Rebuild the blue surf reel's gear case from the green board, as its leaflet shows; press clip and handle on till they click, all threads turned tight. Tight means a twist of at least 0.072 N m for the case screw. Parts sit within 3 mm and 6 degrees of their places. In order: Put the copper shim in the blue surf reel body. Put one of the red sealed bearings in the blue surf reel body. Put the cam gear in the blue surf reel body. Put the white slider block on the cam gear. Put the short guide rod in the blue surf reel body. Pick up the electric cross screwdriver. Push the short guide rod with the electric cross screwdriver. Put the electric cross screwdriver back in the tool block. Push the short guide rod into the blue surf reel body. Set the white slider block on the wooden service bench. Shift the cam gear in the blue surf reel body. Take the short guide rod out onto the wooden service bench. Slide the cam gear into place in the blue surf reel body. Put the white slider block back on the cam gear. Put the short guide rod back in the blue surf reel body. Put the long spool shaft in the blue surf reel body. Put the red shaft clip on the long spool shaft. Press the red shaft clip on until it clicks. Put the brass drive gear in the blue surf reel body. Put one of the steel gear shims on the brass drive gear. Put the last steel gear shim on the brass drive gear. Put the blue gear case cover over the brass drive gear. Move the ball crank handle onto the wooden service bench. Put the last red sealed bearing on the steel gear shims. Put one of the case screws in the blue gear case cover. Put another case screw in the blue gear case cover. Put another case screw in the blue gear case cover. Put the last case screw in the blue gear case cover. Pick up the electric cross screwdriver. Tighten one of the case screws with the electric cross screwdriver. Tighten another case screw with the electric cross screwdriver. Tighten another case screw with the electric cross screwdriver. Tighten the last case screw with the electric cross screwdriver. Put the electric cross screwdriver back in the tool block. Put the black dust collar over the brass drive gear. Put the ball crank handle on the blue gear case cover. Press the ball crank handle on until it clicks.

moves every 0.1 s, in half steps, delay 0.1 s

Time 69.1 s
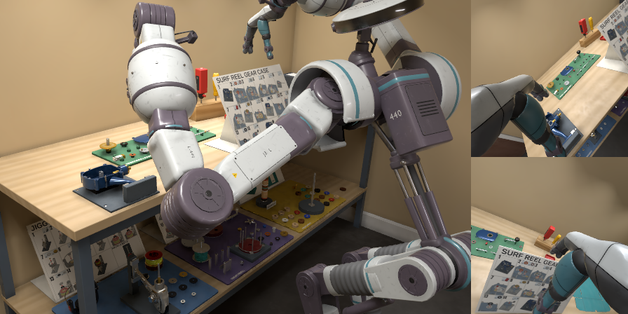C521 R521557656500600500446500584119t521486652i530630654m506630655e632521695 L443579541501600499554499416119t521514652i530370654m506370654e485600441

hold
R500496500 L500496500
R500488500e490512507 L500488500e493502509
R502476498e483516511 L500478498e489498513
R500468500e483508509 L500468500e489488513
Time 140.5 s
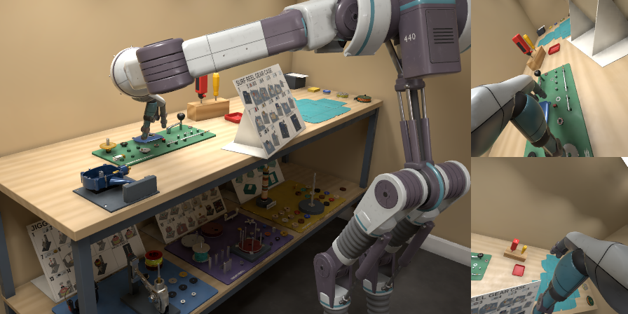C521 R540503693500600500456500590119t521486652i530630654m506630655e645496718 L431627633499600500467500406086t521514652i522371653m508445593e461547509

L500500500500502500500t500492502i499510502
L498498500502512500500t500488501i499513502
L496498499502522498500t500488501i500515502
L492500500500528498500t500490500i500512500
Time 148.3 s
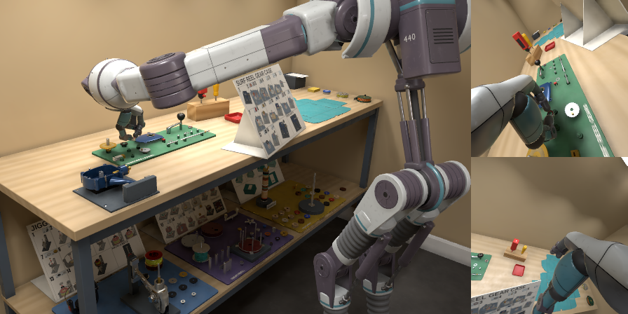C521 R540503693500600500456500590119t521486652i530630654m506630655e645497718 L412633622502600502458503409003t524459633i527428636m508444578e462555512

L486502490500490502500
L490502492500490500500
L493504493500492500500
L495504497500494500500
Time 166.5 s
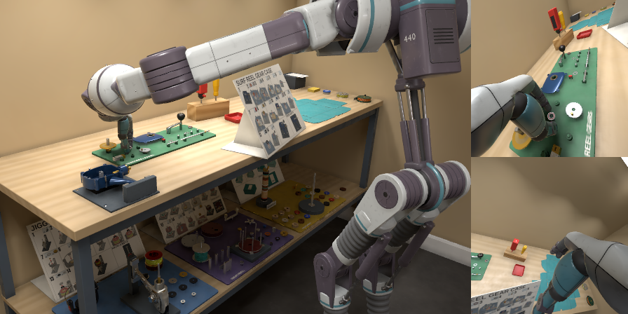C521 R540503693500600500456500590119t521486652i530630654m506630655e645497718 L410639619514599504502504400014t522466653i523417655m509446593e463551506

Lt499496500i500505500
hold
Lt500496500i501505500
Lt500496500i500505500
Li500505500
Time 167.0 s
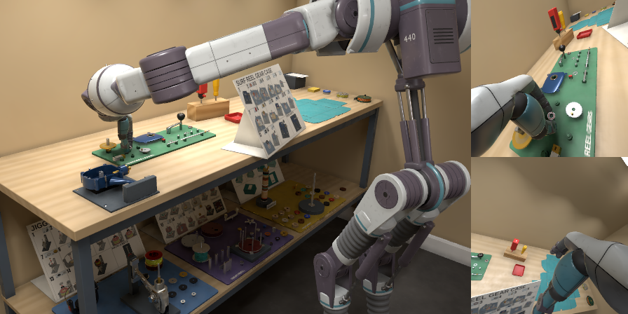C521 R540503693500600500456500590119t521486652i530630654m506630655e645497718 L410639618514599504502504400008t521463653i523422655m509446593e463551506

Lt500496500i501505500
Lt500498499i500503499m500500499
Lt501495499i501506498m500500497
Lt501492498i501509497m500501496
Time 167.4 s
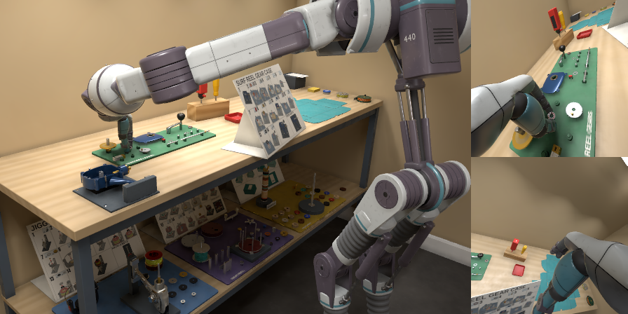C521 R540503693500600500456500590119t521486652i530630654m506630655e645497718 L409639619514599504502504400005t521461653i524426655m509446593e463551506

L500498500m500500496
L500492500t501493498i501506498m500500496
L500484500t501496499i501503499m500500496
L502476502m500500496e493470497
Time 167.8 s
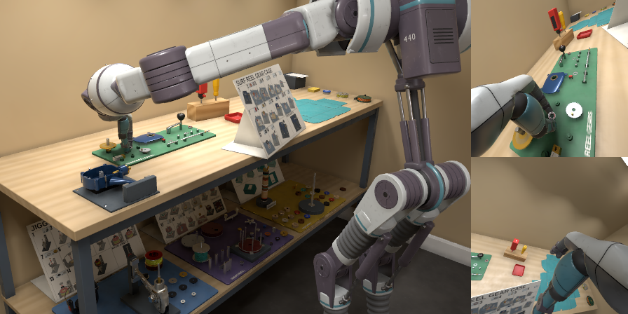C521 R540503693500600500456500590119t521486652i530630654m506630655e645497718 L409638619514599504502504400004t521461653i524427655m509446588e463550506

L502470502m500500497
L500464500m500499498
L502472500
L500484500
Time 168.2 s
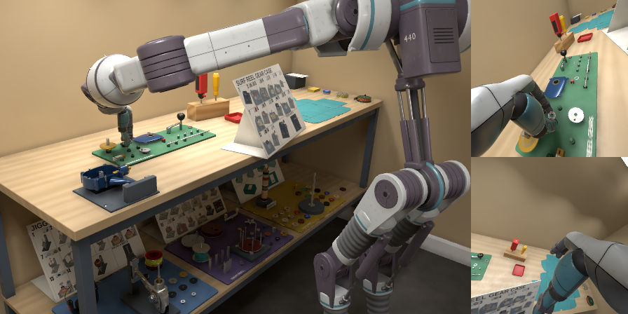C521 R540503693500600500456500590119t521486652i530630654m506630655e645496718 L410632619514599504502504400004t522460653i524426655m509446584e462544505

L500494500
hold
hold
hold
Le502512500
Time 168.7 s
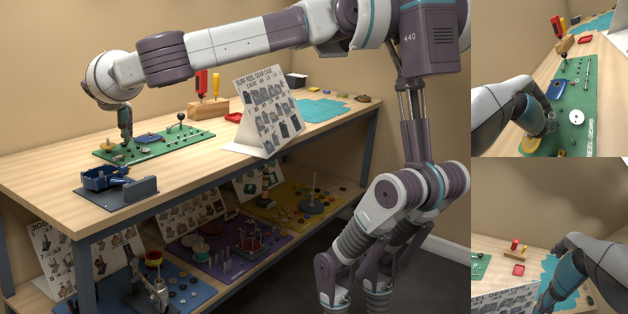C521 R540503693500600500456500590119t521486652i530630654m506630655e645496718 L410630619514599504502504400005t522460653i524426655m509445584e462542504

Le509536496
Le517558495
Le522566496
Le522566500
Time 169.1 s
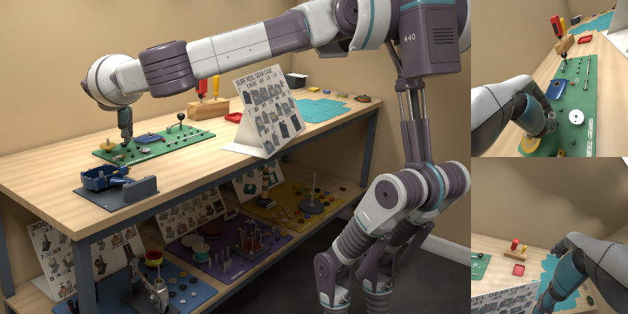C521 R540503693500600500456500590119t521486652i530630654m506630655e645497718 L410630619514599504502504400005t522460653i524426655m509445584e464549504

L500502498e523566504
Le524566508
Le525566512
Li500505499e524568518
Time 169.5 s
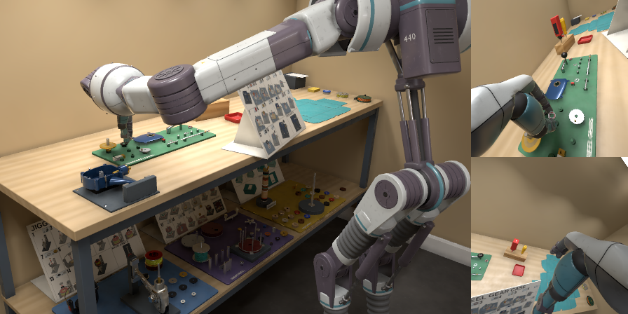C521 R540503693500600500456500590119t521486652i530630654m506630655e645496718 L410630618514599504502504400005t522460653i524426655m509445584e469564504

Le525566522
Lt501495499i500506499m500500499e525560524
L500500500t501493499i501507498m500500498
Lt501494499i501506498m500499497e503512506
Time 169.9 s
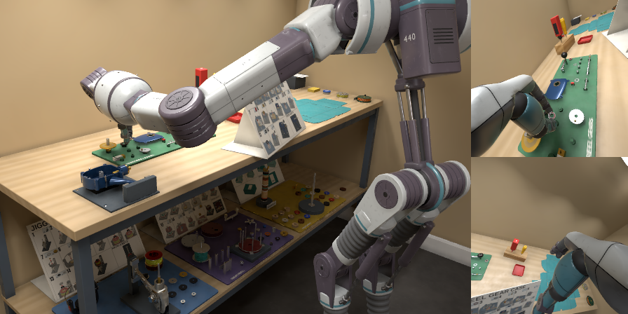C521 R540503693500600500456500590119t521486652i530630654m506630655e645496718 L410630619514599504502504400004t522460653i524426655m509445584e475578508

Lt501496499i501504499
L500500500498500500500m500500501
hold
L500498500
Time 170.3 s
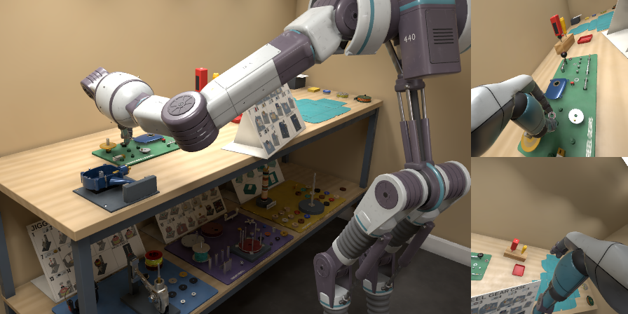C521 R540503693500600500456500590119t521486652i530630654m506630655e645497718 L410630619514599504502503400005t522460653i524426655m509444581e475579509

L488478500
L469448498
L454424493m500500501
L449414487t500497499
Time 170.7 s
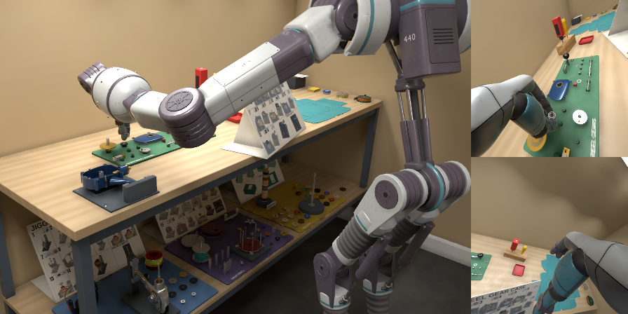C521 R540503693500600500456500590119t521486652i530630654m506630655e645497718 L406624618513599503502503400005t522460653i524426655m509445583e473576510

L447408480
L448408471502500500500
L450414461
L452418452
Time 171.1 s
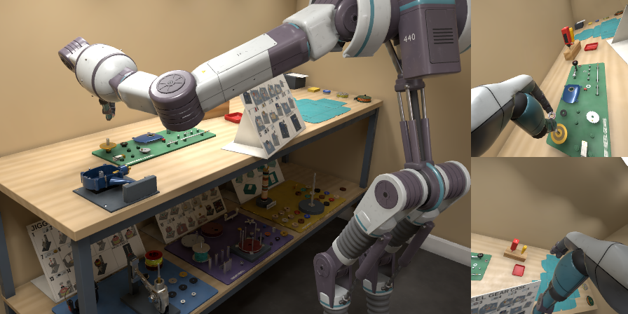C521 R540503693500600500456500590119t521486652i530630654m506630655e645497718 L395605614513599504501504400005t522461653i524426655m509445584e467567512

L454424440
L460430428500500500500t501496499
L468442417502500500500t501495499i500506498m500500499
L474456407502500500500t501494499i501507498m500500498
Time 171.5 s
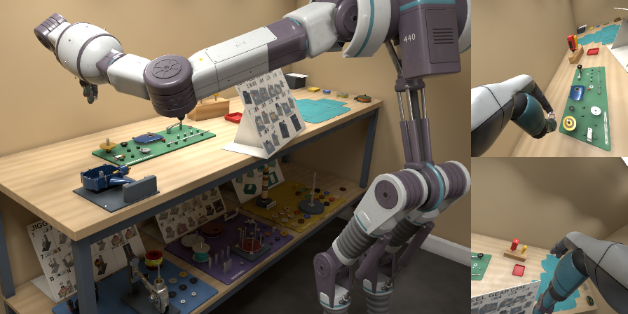C521 R540503693500600500456500590119t521486652i530630654m506630655e645497718 L384587599513599505502505400005t522461653i524426655m509445584e464557509

L484476397502500500500t501493499m500500497
L496494393502500500500t501491498i501508498m500500497
L510516394504502499500i501509497m500499497e534534463
L519532399504502499500
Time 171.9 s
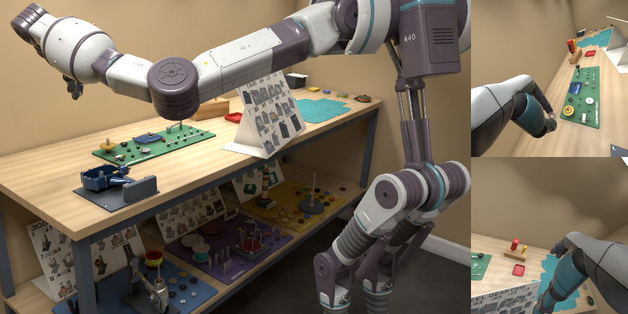C521 R540503693499600500456500590119t521486652i530630654m506630655e645497718 L382582580513599508502508400004t522460653i524426655m509445581e467560504

L531550406504500499500t500492498i501509497
L539566417504500499500
L546576430t499506502i499492503m500502506
L534558457502500498500t499503502i499495503m500502514
